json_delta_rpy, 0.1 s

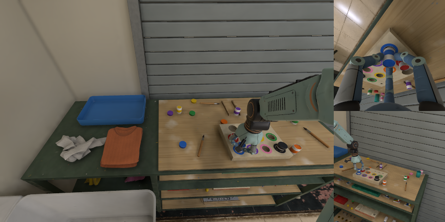R 390 -147 86, 12 -16 -98, 97 24 8, 27, tips 0 -22 146, 18 10 146, -19 11 146. Base. Camera 63 206 622, 73 -3 -69, -5 -100 0

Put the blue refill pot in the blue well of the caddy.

{"arm": {"position": {"x": -0.1, "y": 0.1, "z": -5.5}, "grip": 0.09, "index": {"index_x": 1.4, "index_y": 0.6, "index_z": 1.1}, "middle": {"middle_x": -1.4, "middle_y": 1.0, "middle_z": 1.0}}}
